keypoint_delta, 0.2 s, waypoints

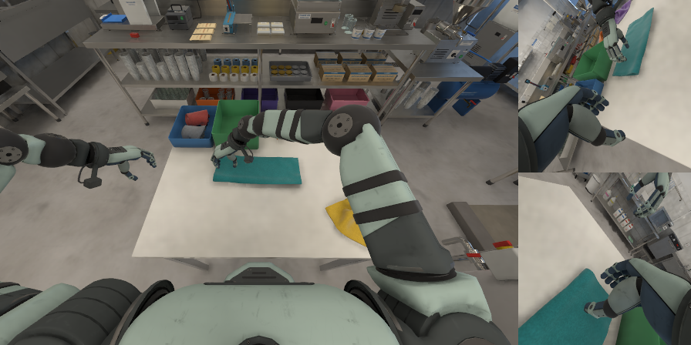R -124 536 389, 0 100 -1, -100 0 -1, 49, tips 12 8 105, 17 70 105, 3 70 105, -11 70 102. L -362 452 307, 1 100 -1, -59 0 -81, 50, tips 13 -8 104, 18 -71 106, 4 -71 105, -10 -71 102. Base. Head 0 56. Camera 1411, 0 83 55, 100 0 0

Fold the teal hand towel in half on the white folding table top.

R501498498495501500504500502t500500500i500500500m500500500r500500500 L501498498503501503497501496t500499500i500500500m500500500r500500500 B529520502 E500502
